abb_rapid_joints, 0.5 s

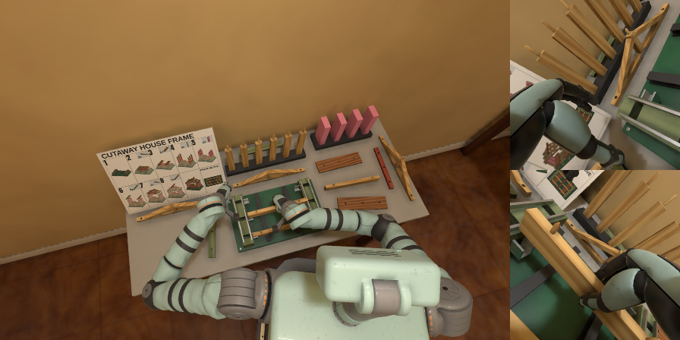R joints 57 4 -68 100 50 -105 98, 364 156 94, -2 4 -100, 89 46 0, 8, tips 13 31 106, 17 52 106, 2 51 106. L joints -7 56 6 134 67 -88 55, 371 349 128, 0 0 -100, -100 5 0, 67, tips 12 0 105, 18 -79 105, 3 -79 105. Torso joints 252. Base. Camera 22 189 1175, 42 6 -91, 10 -100 -2
T_ROB_R: MoveAbsJ [57.4,4.1,-68.1,99.6,49.8,-104.9,98.3], vmax, fine, tool0;
T_ROB_R: g_MoveTo 8.0;
T_ROB_R: Set_thumb [13.1,30.9,105.7];
T_ROB_R: Set_index [17.3,52.4,106.4];
T_ROB_R: Set_middle [2.1,50.5,105.9];
T_ROB_L: MoveAbsJ [-6.7,55.8,6.0,134.4,67.2,-87.8,55.1], vmax, fine, tool0;
T_ROB_L: g_MoveTo 66.8;
T_ROB_L: Set_thumb [12.4,0.3,104.8];
T_ROB_L: Set_index [17.8,-79.3,105.5];
T_ROB_L: Set_middle [3.5,-78.8,105.3];
Set_torso [251.8];
Set_base [0.0,0.0,0.0];

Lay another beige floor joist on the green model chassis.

T_ROB_R: MoveAbsJ [56.8,4.3,-69.0,98.5,48.2,-102.7,97.6], vmax, fine, tool0;
T_ROB_R: g_MoveTo 0.0;
T_ROB_R: Set_thumb [13.4,55.2,95.5];
T_ROB_R: Set_index [17.0,42.1,103.2];
T_ROB_R: Set_middle [3.8,37.4,99.7];
T_ROB_L: g_MoveTo 66.6;
T_ROB_L: Set_thumb [12.5,0.6,104.8];
T_ROB_L: Set_index [17.7,-78.9,105.7];
T_ROB_L: Set_middle [3.5,-79.0,105.3];
